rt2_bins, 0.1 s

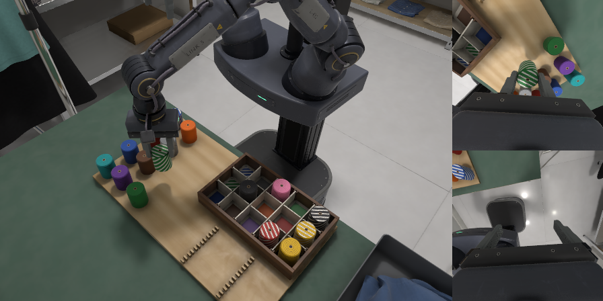R 281 -301 261, 0 0 -100, 0 -100 0, 110. L 568 89 141, 0 0 -100, 76 -65 0, 44. Base. Camera 806 611 780, -43 -49 -76, -75 66 -1

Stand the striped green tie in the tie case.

0 128 128 128 128 128 128 0 116 142 132 128 128 128 165 128 128 128
